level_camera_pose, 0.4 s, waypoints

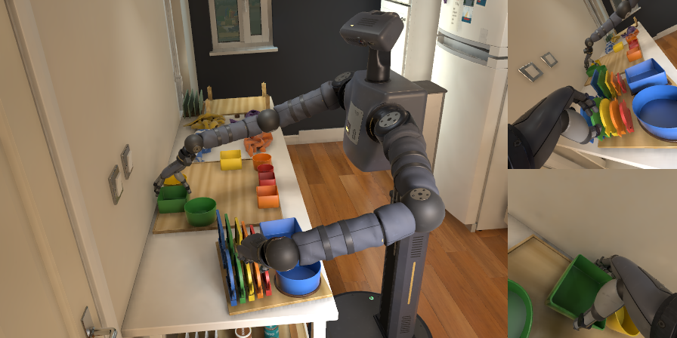R -364 826 1467, 1 100 0, -100 1 -5, 96, tips 15 -15 122, 21 110 122, 4 109 124, -12 109 121, -27 101 104. L -27 722 887, -9 94 33, 50 33 -80, 22, tips 15 -28 124, 24 -65 125, 6 -65 125, -10 -41 66, -21 -39 60. Base. Camera 894, -2 45 89, 100 5 0
R409707617501600500400501495096t500500500i500500500m500500500r500500500l500500500 L493681472491594533550533420022t500500500i500500500m500500500r500500500l500500500 B500500500

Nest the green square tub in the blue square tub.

R413691617500600500400500493095t499509502i500492503m500496501r501496501l499503498 L493680472491594533550533420022
